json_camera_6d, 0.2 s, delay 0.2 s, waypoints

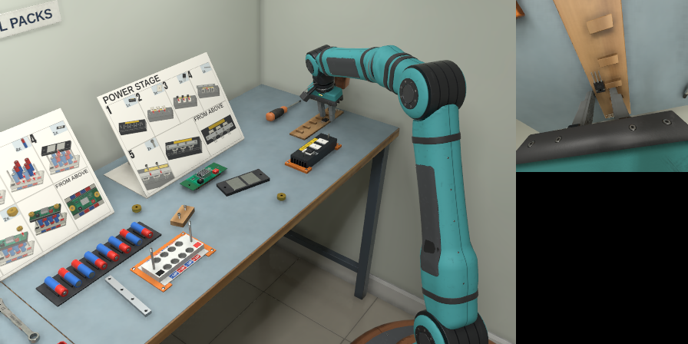R 240 -195 1801, 17 70 69, -76 -35 54, 28. Camera 850, -1 -84 -55
{"arm": {"position": [0.240, -0.195, 1.801], "rotation": [-0.624, 0.623, -0.472, -0.762, -0.350, 0.545], "gripper": 0.028}}

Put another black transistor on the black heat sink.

{"arm": {"position": [0.240, -0.195, 1.801], "rotation": [-0.622, 0.624, -0.474, -0.763, -0.348, 0.544], "gripper": 0.009}}
